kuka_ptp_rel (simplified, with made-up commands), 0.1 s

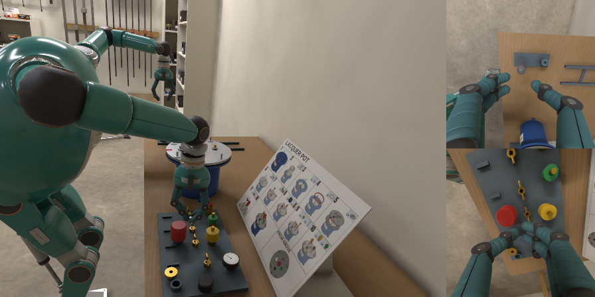R joints 68 97 -64 113 -89 70 -131, 412 -406 117, 1 -1 -100, 97 -23 1, 2, tips 0 -10 146, 12 10 147, -12 8 147. L joints 94 108 -74 115 -75 83 28, 395 423 249, 1 0 -100, 100 -1 1, 34, tips 0 26 145, 12 -25 147, -12 -25 146. Torso joints 434. Base. Camera 296 -1024 561, 27 89 -37, 96 -26 9

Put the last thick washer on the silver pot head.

R: PTP_REL {A1 2.31, A2 -2.70, A3 1.00, A4 -0.47, A5 0.01, A6 3.24, A7 2.31}
R: GRIP(0.0)
L: GRIP(34.0)
